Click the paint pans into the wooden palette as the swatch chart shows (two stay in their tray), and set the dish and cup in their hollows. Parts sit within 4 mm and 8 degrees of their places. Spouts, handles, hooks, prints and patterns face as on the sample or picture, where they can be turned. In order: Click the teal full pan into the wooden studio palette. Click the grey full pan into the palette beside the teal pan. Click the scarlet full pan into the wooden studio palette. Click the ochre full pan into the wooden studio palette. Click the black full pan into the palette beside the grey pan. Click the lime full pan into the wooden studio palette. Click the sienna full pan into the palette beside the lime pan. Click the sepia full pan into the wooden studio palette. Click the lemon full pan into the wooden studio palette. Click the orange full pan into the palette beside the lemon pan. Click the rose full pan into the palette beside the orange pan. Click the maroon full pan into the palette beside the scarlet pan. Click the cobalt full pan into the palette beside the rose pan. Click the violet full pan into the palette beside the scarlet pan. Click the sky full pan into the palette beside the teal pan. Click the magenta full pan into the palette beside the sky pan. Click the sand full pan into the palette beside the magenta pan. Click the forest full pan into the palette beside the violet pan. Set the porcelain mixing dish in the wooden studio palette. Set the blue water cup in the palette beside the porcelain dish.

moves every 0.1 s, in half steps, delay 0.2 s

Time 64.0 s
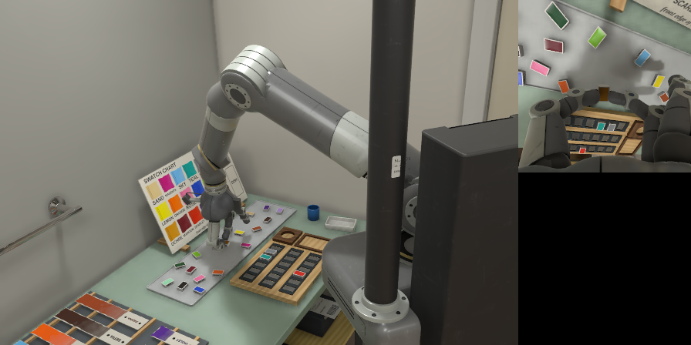C525 R465698561502600509532491594011t500480658i530611668m500515660r470611667e494562490

R592500408496514498500
R592502408496514500500
R592502408496512500500
R583510416496510500500
R570518431496510498500
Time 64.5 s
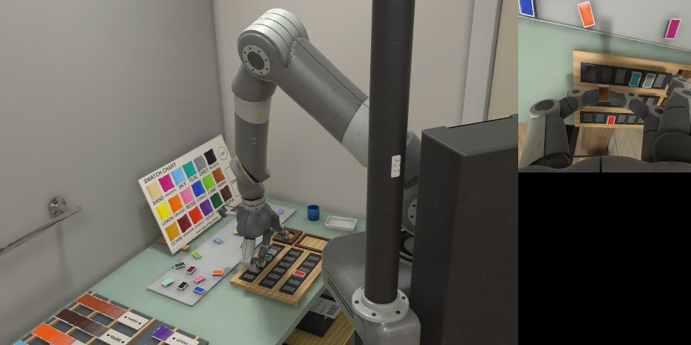C525 R491698535502600507544493589011t500480658i530611668m500515660r470611667e505546481

R543522457
R519518481498504500500
R506512496
R502504500
hold
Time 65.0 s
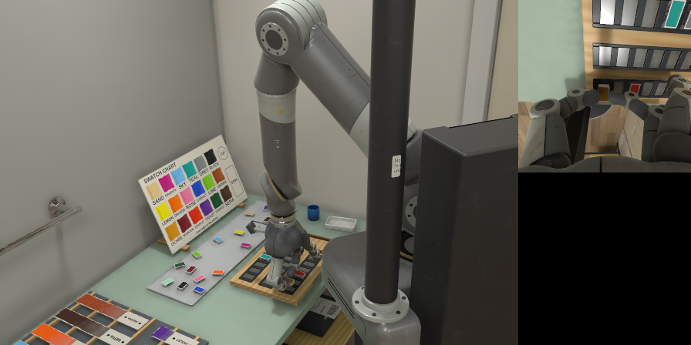C525 R506702520502600505550494586011t500480658i530611668m500515660r470611667e512540484

hold
R500508500500498500500t500503498i500501499m500495497
R500516500t500509496m500486493
R500518502t500514492i500498501m500478486r500496502
R500514502t500515492i500495503m500477486r500493504
